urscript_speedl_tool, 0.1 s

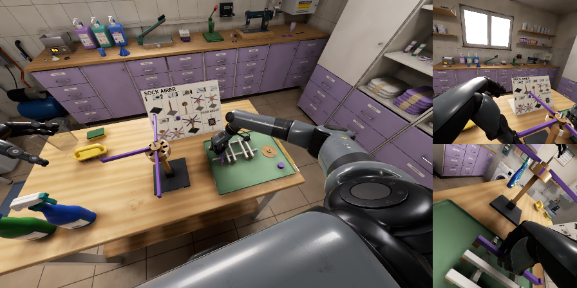R 18 662 476, 0 100 0, -96 0 -27, 5, tips 17 36 123, 24 57 125, 6 57 125, -13 41 58. L -480 338 269, 63 72 30, 27 15 -95, 96, tips 17 13 122, 29 -106 123, 6 -107 125, -18 -107 121. Base. Head -20 52. Camera 717, 0 78 62, 100 0 0

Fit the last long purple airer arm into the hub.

speedl(in_tool([0.002, 0.023, -0.174, 0.00, 0.00, 0.17]), a=5) # right
rq_move(255) # right
set_thumb([0.000, 0.000, 0.000]) # right
set_index([0.000, 0.000, 0.000]) # right
set_middle([0.000, 0.000, 0.000]) # right
set_ring([0.000, 0.000, 0.000]) # right
speedl(in_tool([0.000, 0.000, 0.000, 0.00, 0.00, 0.00]), a=5) # left
rq_move(0) # left
set_thumb([0.000, 0.000, 0.000]) # left
set_index([0.000, 0.000, 0.000]) # left
set_middle([0.000, 0.000, 0.000]) # left
set_ring([0.000, 0.000, 0.000]) # left
set_base([0.000, 0.000, 0.00])
set_head([0.00, 0.00])
